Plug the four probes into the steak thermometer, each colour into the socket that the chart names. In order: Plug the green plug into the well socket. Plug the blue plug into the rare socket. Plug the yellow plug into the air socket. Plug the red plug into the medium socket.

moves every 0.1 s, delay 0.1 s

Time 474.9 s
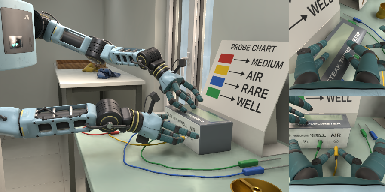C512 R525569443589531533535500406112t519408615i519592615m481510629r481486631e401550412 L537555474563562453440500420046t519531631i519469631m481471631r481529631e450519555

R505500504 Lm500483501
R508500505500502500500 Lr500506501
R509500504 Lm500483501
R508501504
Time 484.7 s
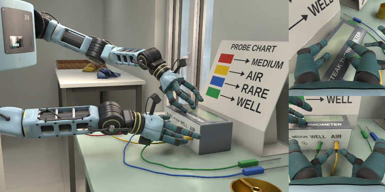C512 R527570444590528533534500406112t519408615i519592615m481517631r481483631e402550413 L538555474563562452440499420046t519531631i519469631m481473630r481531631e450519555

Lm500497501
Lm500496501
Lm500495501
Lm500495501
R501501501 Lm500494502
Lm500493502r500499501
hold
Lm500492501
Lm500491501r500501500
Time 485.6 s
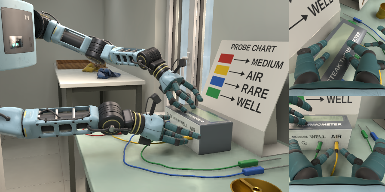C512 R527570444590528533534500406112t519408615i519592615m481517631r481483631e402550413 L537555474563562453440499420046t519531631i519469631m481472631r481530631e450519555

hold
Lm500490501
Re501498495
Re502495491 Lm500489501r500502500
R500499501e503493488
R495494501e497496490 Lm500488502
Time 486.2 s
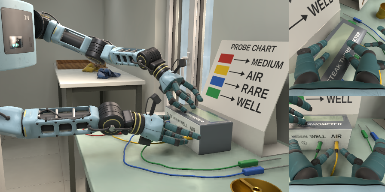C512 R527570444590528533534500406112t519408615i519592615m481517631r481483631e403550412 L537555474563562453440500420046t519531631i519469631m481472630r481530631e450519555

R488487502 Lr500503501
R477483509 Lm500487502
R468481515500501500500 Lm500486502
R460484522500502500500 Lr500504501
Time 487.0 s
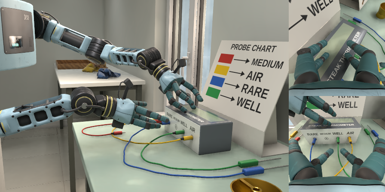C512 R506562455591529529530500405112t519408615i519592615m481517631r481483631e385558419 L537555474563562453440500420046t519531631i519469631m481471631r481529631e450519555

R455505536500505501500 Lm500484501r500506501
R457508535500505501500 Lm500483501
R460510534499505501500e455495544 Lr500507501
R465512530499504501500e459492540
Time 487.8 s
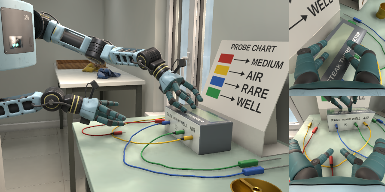C512 R479568475593530519520500402112t519408615i519592615m481517631r481483631e354557448 L537555474563561453440500420046t519531631i519469631m481470631r481530631e450519555

R492516508 Lm500483501r500508501
R496512505 Lr500509501
hold
hold
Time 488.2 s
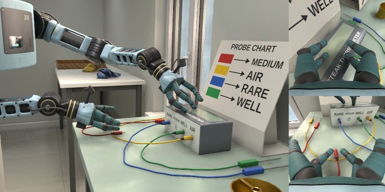C512 R476573478593531519520500402112t519408615i519592615m481517631r481483631e350555452 L537555474563561453440500420046t519531631i519469631m481469631r481530631e450519555

hold
Lm500483500r500510501
hold
hold
Lm500486500r500510501
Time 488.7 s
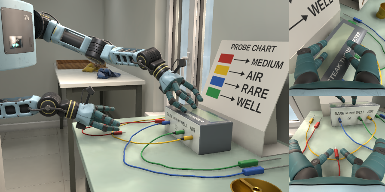C512 R476573478593531519520500402112t519408615i519592615m481517631r481483631e350555452 L537555474563561453440500420046t519531631i519469631m481466631r481531631e450519555

R502500500 Lm500487500
Lm500488500r500510501
hold
Lm500489501
Lm500490501
Lr500510501
Lm500491501
Lr500510501
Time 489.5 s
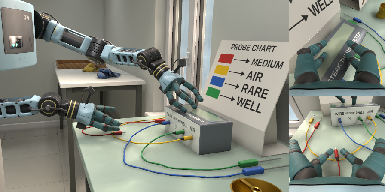C512 R476573478593531519520500402112t519408615i519592615m481517631r481483631e350555452 L538555474563561453440500420046t519531631i519469631m481466632r481531631e450519555

Lm500492501
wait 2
R502503500500496500500 Lm500493500
R504504501500492500500
R505506501500488500500 Lm500493500
R506506501500488500500 Lm500494501
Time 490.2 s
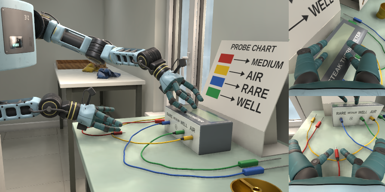C512 R477574479592531524525500403112t519408615i519592615m481517631r481483631e352556448 L538555474563561453440500420046t519531631i519469631m481467631r481532631e450519555

R504507500500491500500 Lm500494501
R502509499
R500508500 Lm500495500
R499507500
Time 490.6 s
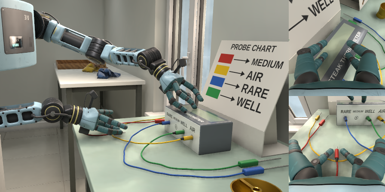C512 R478576479589531533534500406112t519408615i519592615m481517631r481483631e357558436 L538555475563561453440500420046t519531631i519469631m481467631r481532631e450519555

R499505500
R499504499 Lm500496501
R499502499 Lr500508501
hold
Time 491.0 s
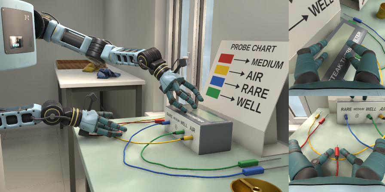C512 R477578479589531533535500406112t519408615i519592615m481517631r481483631e356558435 L538555475563561452440500420046t519531631i519469631m481467631r481532631e450519555

Lm500496500r500507500
Lm500497500
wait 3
Lm500498501r500506501
hold
R499500500
hold
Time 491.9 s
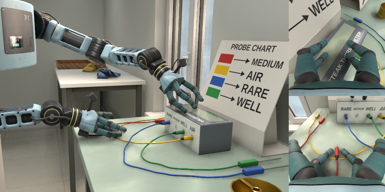C512 R477578479589531533535500406112t519408615i519592615m481517631r481483631e356558435 L538555475563561453440500420046t519531631i519469631m481468631r481533631e450519555

Lm500498501r500505502
hold
Lm500499501
Lm500499500r500505501
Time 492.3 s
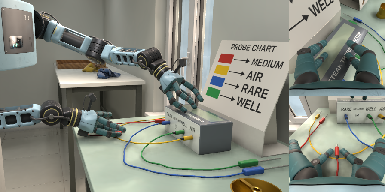C512 R477578479589531533535500406112t519408615i519592615m481517631r481483631e356558435 L538555475563561453440500420046t519531631i519469631m481467632r481532632e450519555

Rm500486495r500513496 Lr500504501
Rr500514495 Lm500499500
Rm500486494r500514494 Lm500501500
Rm500486494r500514494 Lr500504500
hold
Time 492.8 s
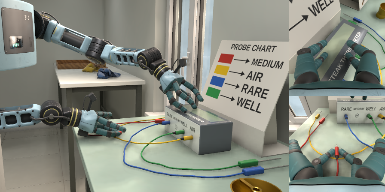C512 R477578479589531533535500406112t519408615i519592615m481511630r481488630e356558435 L538555475563561452440500420046t519531631i519469631m481467631r481532632e450519555

hold
Lr500503501
Lm500501500
Lr500502501
Lm500502500
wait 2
R503494500 Lr500502501
R506486499 Lm500503500
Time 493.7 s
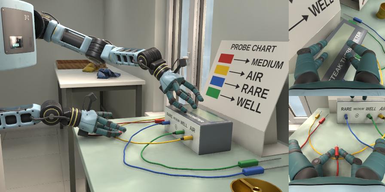C512 R477578479589531533535500406112t519408615i519592615m481511629r481488630e356558435 L538555475563561453440500420046t519531631i519469631m481467631r481532631e450519555

R512477498 Lr500501501
R518472496
R527471492e530506491
R535472488 Lm500504500
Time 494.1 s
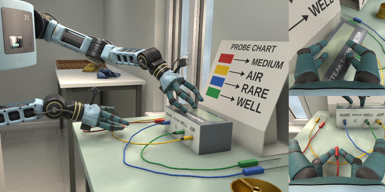C512 R480571478589531533535500406112t519408615i519592615m481511629r481488630e359559435 L538555475563561452440500420046t519531631i519469631m481467631r481532631e450519555

R541478485
R544484483 Lr500501500
R545492483 Lm500505500r500500501
R545498484 Lr500499500
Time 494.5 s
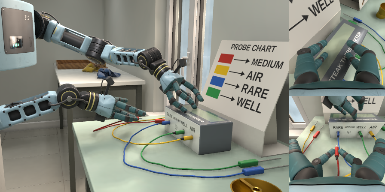C512 R493563474589531533535500406112t519408615i519592615m481511629r481488630e373561431 L538555475563561452440500420046t519531631i519469631m481468631r481532631e450519555

R542504487 Lr500499500
R537509489
R530512492 Lm500505500
R524514494
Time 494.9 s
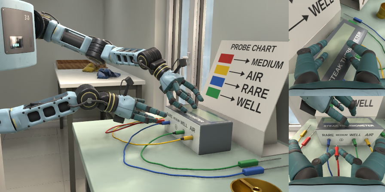C512 R508564469589531533535500406112t519408615i519592615m481511629r481488630e387559428 L538555475563561453440500420046t519531631i519469631m481468631r481533631e450519555

R518515497
R512513499 Lm500506500r500498501
R507509500
hold
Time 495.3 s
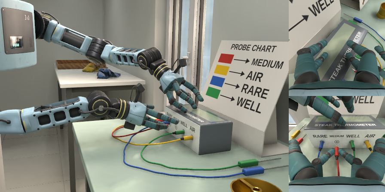C512 R515568468589531533535500406112t519408615i519592615m481511629r481488630e393558428 L538555475563561453440500420046t519531631i519469631m481468631r481533631e450519555

hold
Lr500497500
Lm500507499
hold
hold
Lr500496500
hold
Lm500508499
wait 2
R503500502500501500500 Lr500495500
R506500503500502500500
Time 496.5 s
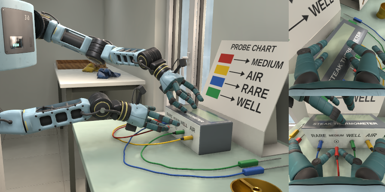C512 R516569468589531533535500406112t519408615i519592615m481511629r481488630e394558428 L538555475563561453440500420046t519531631i519469631m481468631r481532631e450519555

R508500504 Lm500509499
R508501503
R508501503 Lr500494500
R508501502
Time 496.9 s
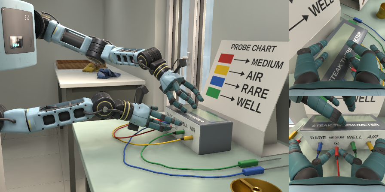C512 R518569469590531531533500406112t519408615i519592615m481511629r481488630e396558431 L538555475563561453440500420046t519531631i519469631m481468631r481532631e450519555

R507500502
R506500502 Lm500510499
hold
hold
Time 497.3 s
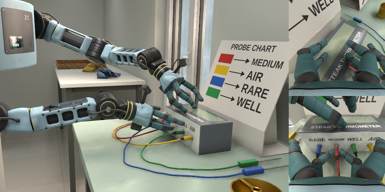C512 R520569470590531531533500406112t519408615i519592615m481511629r481488630e398557431 L538555475563561453440500420046t519531631i519469631m481468631r481532631e450519555

Lr500494500
hold
Lm500510498r500493499
Lm500511498
Rm500507499r500493499
Rm500506499r500494499
Rr500494498
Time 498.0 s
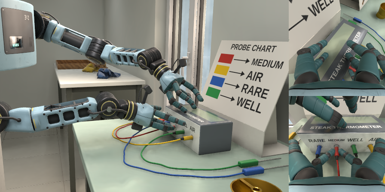C512 R521569470590531531533500406112t519408615i519592615m481511629r481488629e398557432 L538555474563561453440500420046t519531631i519469631m481469631r481532631e450519555

Rm500505500r500494500
Rm500502502r500498502 Lm500509499
Rm500500502r500501502
R500501500m500499502r500502502 Lr500492500
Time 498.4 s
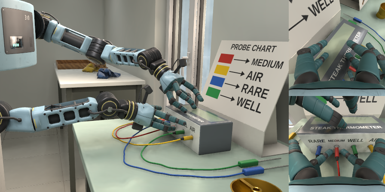C512 R521569470590531531533500406112t519408615i519592615m481518629r481481629e398557432 L538555474563561453440500420046t519531631i519469631m481469631r481532631e450519555

hold
Rr500501501
Lm500508500
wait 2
R496501498
R491502496501499499500 Lr500492499
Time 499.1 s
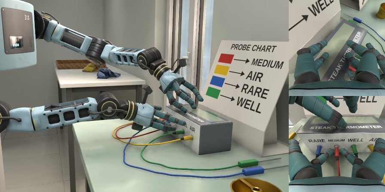C512 R521569470590531531533500406112t519408615i519592615m481517631r481483631e398557432 L538555475563561453440500420046t519531631i519469631m481470631r481532631e450519555

R487503495501499498500 Lm500507499
R487503496501499498500
R491502497500499498500 Lm500506499
hold
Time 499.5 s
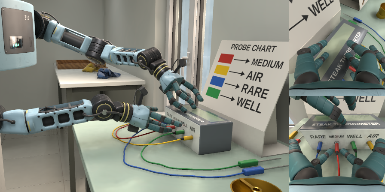C512 R517570469590529532534500406112t519408615i519592615m481517631r481483631e395558429 L538555474563562453440500420046t519531631i519469631m481470631r481531631e450519555

hold
Lr500492499
hold
Lm500506500
Rm500486495r500513496
Rr500514495
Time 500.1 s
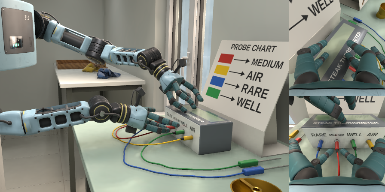C512 R516570468590528533534500406112t519408615i519592615m481517631r481483631e393558428 L538555474563562453440500420046t519531631i519469631m481469631r481531631e450519555

Rm500486494r500514494
Rm500487493r500514493
Rm500487493 Lm500505500
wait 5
R503500501
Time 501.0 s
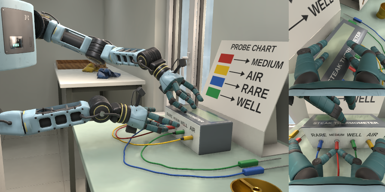C512 R516570468590528533534500406112t519408615i519592615m481509628r481491629e394558428 L538555474563562453440500420046t519531631i519469631m481469631r481531631e450519555

R506499502
R508499503 Lm500504500
R509500503 Lr500493499
R510501504
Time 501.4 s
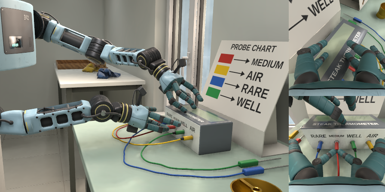C512 R517570469590528533534500406112t519408615i519592615m481509628r481491628e395558429 L537555474563562453440500420046t519531631i519469631m481469631r481530631e450519555

R511501504
R510500504
R507500502 L501510502
R503500501e502499497 Lr500495500
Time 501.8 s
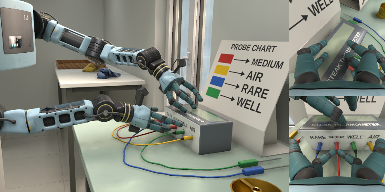C512 R518570469590529533535500406112t519408615i519592615m481508627r481491628e396557429 L537555474564561453441500420046t519531631i519469631m481468631r481530631e450519555

R499500500
R497500499 Lm500506499
R496501499
R498501499
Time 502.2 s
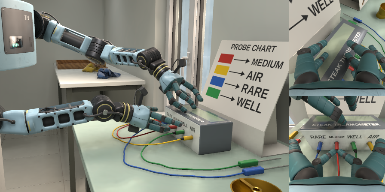C512 R518570469590528533535500406112t519408615i519592615m481509628r481491628e396557428 L537555474563561453440500420046t519531631i519469631m481469631r481531631e450519555

R500501500
R501500500 L501509502
Lm500504500r500494499
hold
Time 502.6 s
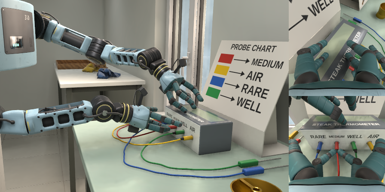C512 R518570469590528533534500406112t519408615i519592615m481509628r481491628e395557428 L538555474563561452440500420046t519531631i519469631m481470631r481531631e450519555

hold
Rm500506499r500494499
Lm500503500
hold
Rm500508500r500492500
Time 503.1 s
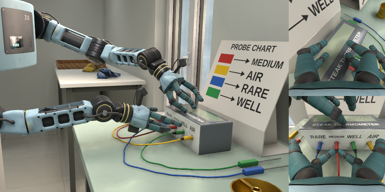C512 R518570469590528533534500406112t519408615i519592615m481512627r481488628e395557428 L538555474563562453440500420046t519531631i519469631m481470631r481531631e450519555

Rm500505502r500496502 Lr500494500
Rm500501503r500498503
Rm500498502r500501502 Lm500503501
Rm500498502r500501502
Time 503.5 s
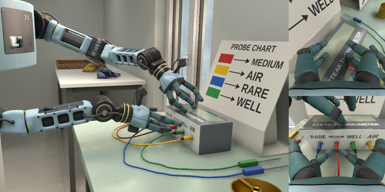C512 R518570469590528533534500406112t519408615i519592615m481518628r481482629e395557428 L538555474563562453440500420046t519531631i519469631m481469631r481531631e450519555

Rm500500502
Lm500502501
hold
Lm500502500
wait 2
R494494498t500526515i500470516m500545500r500455500 L499500503t500512500i500488500m500489501r500506501
R487486496500500501500t500526516i500474516m500549500r500451500 L497491505t500523500i500476500m500473500r500522501
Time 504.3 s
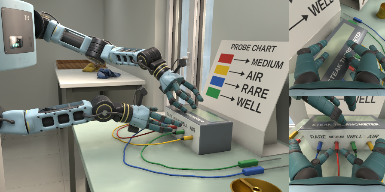C512 R518570469590528533534500406112t519408615i519592615m481517631r481483631e396557428 L538555474563562453440500420046t519531631i519469631m481469631r481531631e450519555

R481479494498500506500 L492479511t500533500i500467500m500456497r500539499
R479474493496500511500m500526495r500477496 L486468517m500461494r500538496
R479474494494500516500m500514496 L479465525m500483497r500520497
R481475494493500518500m500505499r500496499 L475467530m500499500r500504499
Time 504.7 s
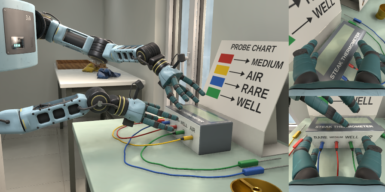C512 R513564467588534533535500406112t519433630i519567630m481562632r481438632e392558427 L536550477563562453441500420106t519563632i519440632m481434631r481562632e450518561

R482476494493500519500m500501500 L474473531m500505502
R483477494493500520500 L475478531
R482477494493500519500m500499500 L477482528
R481477494494500517500 L479485525
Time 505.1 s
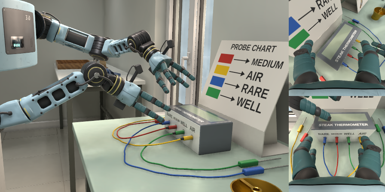C512 R507556465579555529534500406112t519434631i519566631m481567631r481434631e397557425 L527540487563562453440500420112t519566631i519434631m481433631r481567631e448516575

R482479494495500513500e521490494 L481488522
R484482494496500510500 L484491518
R490488496 L489495512
hold
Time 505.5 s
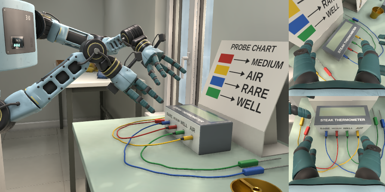C512 R500550462568568525534500406112t519434631i519566631m481566631r481434631e403554424 L521535495563562453440500420112t519566631i519434631m481433631r481567631e445515584

R498498499500500502500
hold
hold
hold
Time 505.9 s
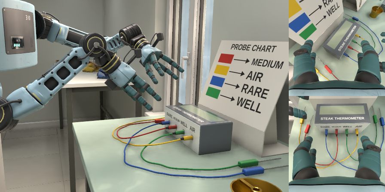C512 R499548462566571524534500406112t519434631i519566631m481566631r481434631e405553424 L520535497563562453440500420112t519566631i519434631m481433631r481567631e444515586

hold
hold
R498499500 L499500499
hold
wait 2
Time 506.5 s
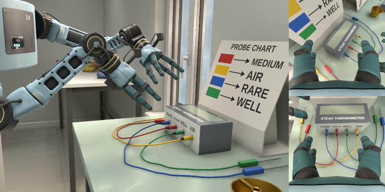C512 R499548462566571524534500406112t519434631i519566631m481566631r481434631e405553424 L520535497563562453440500420112t519566631i519434631m481433631r481567631e444515586

L499499500
hold
hold
hold
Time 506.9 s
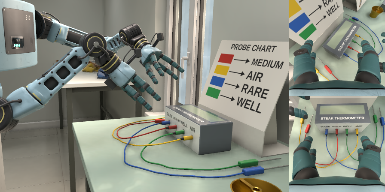C512 R499548462566571524534500406112t519434631i519566631m481566631r481434631e405553424 L520535497563562453440500420112t519566631i519434631m481433631r481567631e444515586

hold
hold
hold
hold
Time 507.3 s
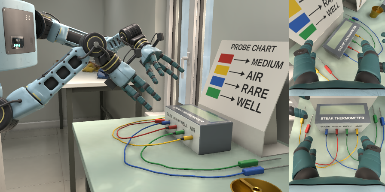C512 R499548462566571524534500406112t519434631i519566631m481566631r481434631e405553424 L520535497563562453440500420112t519566631i519434631m481433631r481567631e444515585

done
